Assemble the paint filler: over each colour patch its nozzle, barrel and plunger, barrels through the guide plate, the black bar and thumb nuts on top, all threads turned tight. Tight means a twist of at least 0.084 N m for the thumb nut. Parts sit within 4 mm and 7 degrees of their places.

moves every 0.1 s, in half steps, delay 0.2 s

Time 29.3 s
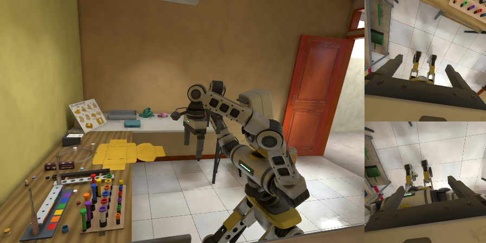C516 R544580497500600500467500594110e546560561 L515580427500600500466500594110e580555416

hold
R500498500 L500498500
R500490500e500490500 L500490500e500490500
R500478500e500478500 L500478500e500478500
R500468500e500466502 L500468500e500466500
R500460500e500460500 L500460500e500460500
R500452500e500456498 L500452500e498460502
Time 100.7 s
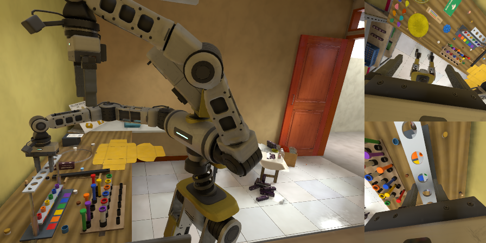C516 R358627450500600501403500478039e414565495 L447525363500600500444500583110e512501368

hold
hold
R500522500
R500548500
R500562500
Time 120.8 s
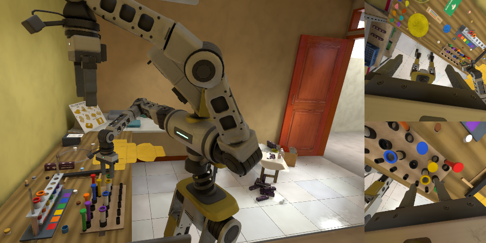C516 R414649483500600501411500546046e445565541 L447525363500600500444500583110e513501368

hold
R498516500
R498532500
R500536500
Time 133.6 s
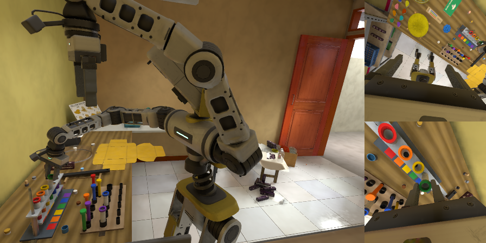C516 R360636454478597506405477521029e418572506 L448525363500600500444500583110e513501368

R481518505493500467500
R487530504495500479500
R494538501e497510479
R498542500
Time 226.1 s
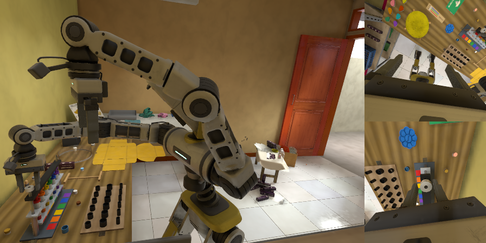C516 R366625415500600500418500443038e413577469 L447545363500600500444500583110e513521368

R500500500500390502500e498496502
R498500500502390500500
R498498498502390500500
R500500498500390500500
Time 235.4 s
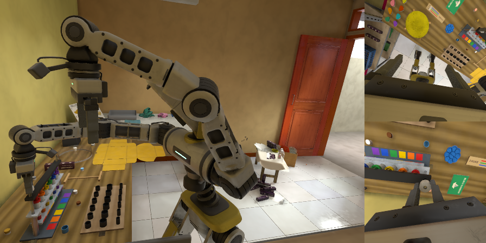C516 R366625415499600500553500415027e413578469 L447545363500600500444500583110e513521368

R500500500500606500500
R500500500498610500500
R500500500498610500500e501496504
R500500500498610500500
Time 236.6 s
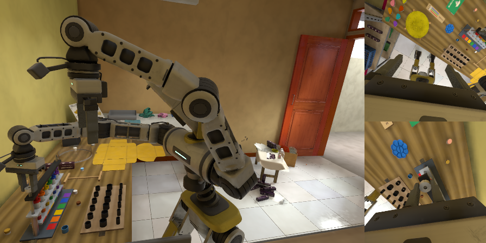C516 R366625415500600500403500523027e413578469 L447545363500600500444500583110e513521368

R504500503500610500500
R504500501500610500500e501498504
R504500501500610500500
R504502501500610500500
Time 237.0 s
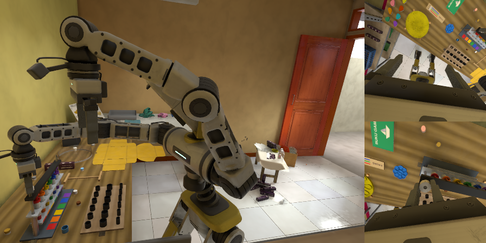C516 R366625415500600500451500587027e413577469 L447545363500600500444500583110e513521368

R504502501500610500500
R504502501500610500500e501496506
R504502499500610500500
R504502499498610500500
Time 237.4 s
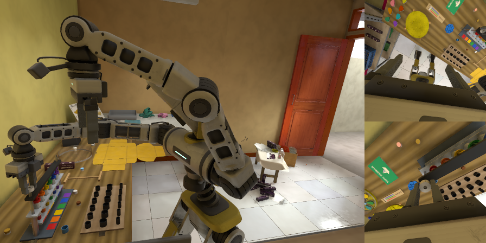C516 R366625415500600500530500595027e413577469 L447545363500600500444500583110e513521368

R504502499498610500500
R504502499500610500500e501498504
R502502498498610500500
R502502498498610500500
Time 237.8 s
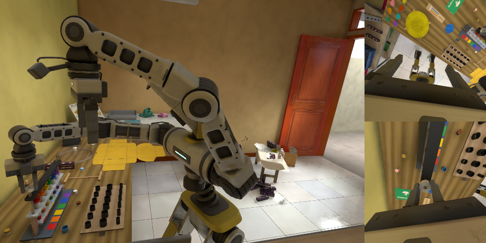C516 R366625415500600500591500542027e413577469 L447545363500600500444500583110e513521368

R502502498498610500500
R502502498498602500500e498498502
R502502498500564500500
hold
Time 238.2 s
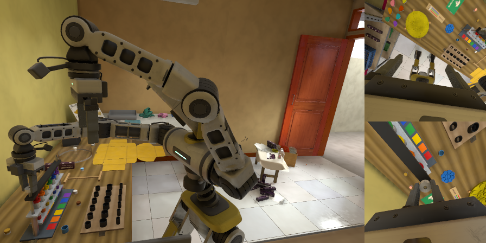C516 R366625415500600500593500464027e413577469 L447545363500600500444500583110e513521368

hold
hold
R500500498498500502510
hold
R500502500500498500500
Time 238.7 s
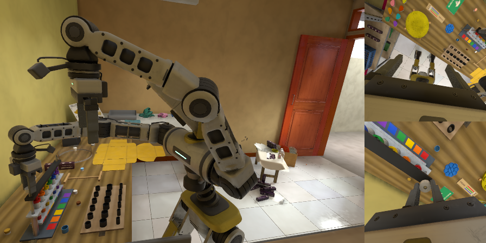C516 R366625415500600500589500455027e413577469 L447545363500600500444500583110e513521368

R500502500
R500500500500476500500
R500500500500436500500
R500500500500408500500
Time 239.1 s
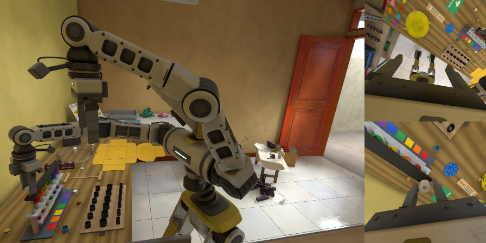C516 R366625415500600500590500457037e413577469 L447545363500600500444500583110e513521368

R500500500500400500500
R502500500500400502500e498492502
R502500500500398502500
R500498502502398500500
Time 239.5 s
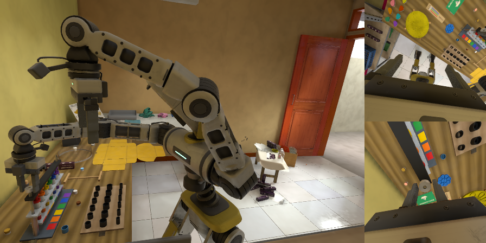C516 R366625415501600499598500522037e413577469 L447545363500600500444500583110e513521368

R500500502502398500500
R500502500500398500500
R500500500500398500500
R500500500502398500500e501498496
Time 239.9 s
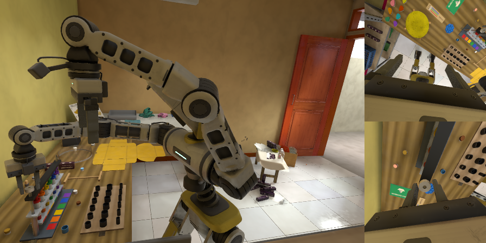C516 R366625415500600500555500583037e413578469 L447545363500600500444500583110e512521368

R500500500502398500500
R500500500500398500500
R500500502500398500500
R500500502500398500500e500492502
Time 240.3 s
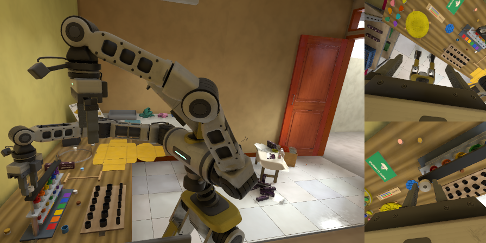C516 R366625415500600500482500598037e413578469 L447545363500600500444500583110e513521368

R500500500502398500500
R498498500502398500500
R500500500500398500500
R500500500500398500500
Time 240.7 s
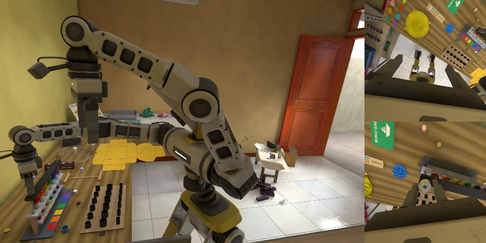C516 R366625415500600501419500559037e413577469 L447545363500600500444500583110e513521368

R500500500500398500500
R500500498500398500500
R498500500502400500500e502494498
R498500502502422500500
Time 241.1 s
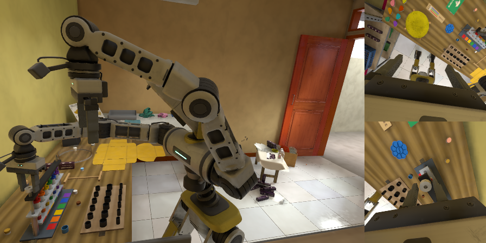C516 R366625415500600500401500487037e413578469 L447545363500600500444500583110e513521368

R500500500500462500500
R500502500500490500500
R500500500
hold
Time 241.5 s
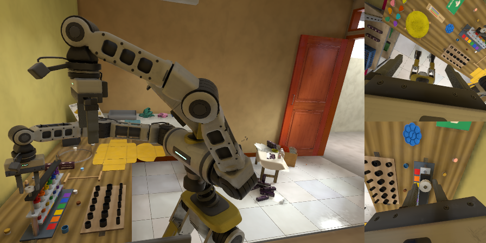C516 R366625415500600501417500445037e413577469 L447545363500600500444500583110e512521368

hold
R500500500500500500485
hold
hold
hold
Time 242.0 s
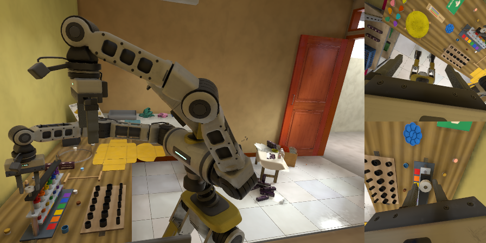C516 R366625415500600501417500445028e413577469 L447545363500600500444500583110e512521368

R502500500500508500500
R502500500500542500493
R502500500498580500500
R502500500498598500500
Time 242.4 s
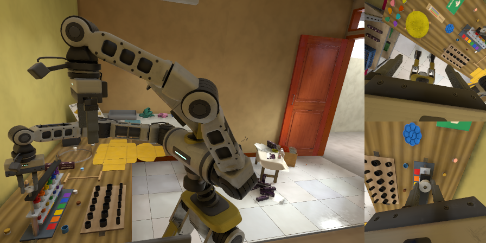C516 R366625415500600501413500450028e413577469 L447545363500600500444500583110e512521368

R502500500500602500500e502494502
R502500500500604500500
R502500500498604500500
R502502500498602500500
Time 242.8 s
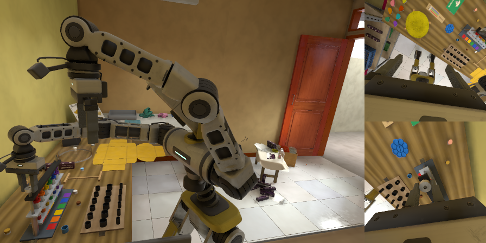C516 R366625415500600501402500519028e413577469 L447545363500600500444500583110e513521368

R502502500500602500500
R502502500500604500500
R504502501498604500500e499494508
R504502501500602500500
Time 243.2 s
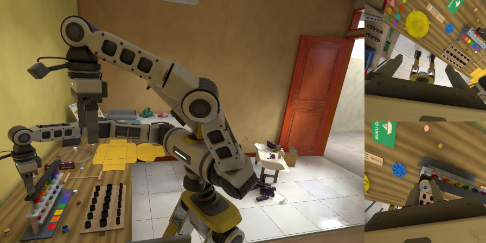C516 R366625415501600501442500581028e413578468 L447545363500600500444500583110e513521368

R504502501500602500500
R502502500498604500500
R502502498500604500500
R502502498500602500500
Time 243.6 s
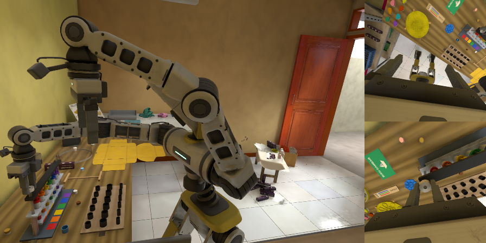C516 R366625415500600500514500599028e413577469 L447545363500600500444500583110e513521368

R502502498498602500500e501498508
R502502498498604500500
R502502498500604500500
R502502498500602500500
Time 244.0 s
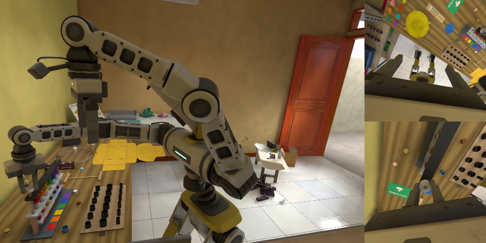C516 R366625415501600500579500562028e413577469 L447545363500600500444500583110e513521368

R502502498498602500500
R502502498500604502500e499498504
R502502498500596500500
R502502500498562500500
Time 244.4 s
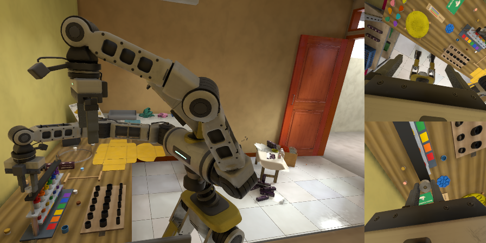C516 R366625415500600500600500491028e413577469 L447545363500600500444500583110e513521368

hold
R504502503
hold
R504502503502504500515
